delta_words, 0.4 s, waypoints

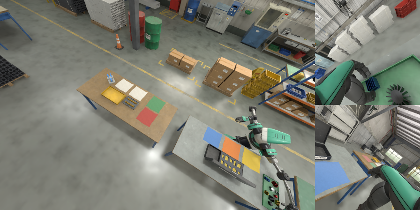R 1479 1422 595, -43 90 -2, -90 -43 -3, 96, tips 15 -12 123, 21 106 124, 4 106 125, -13 107 122, -28 104 102. L 1801 1700 -544, 1 100 0, 41 0 91, 44, tips 15 -18 124, 24 -76 125, 6 -77 125, -10 -40 66, -21 -39 59. Base. Camera 1737, 11 86 49, 99 -12 0

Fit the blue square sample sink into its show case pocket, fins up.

R away 1 tipaway 0 L down 6 cw 1 open 1t500500500i500500500m500500500r500500500l500500500 B500500500
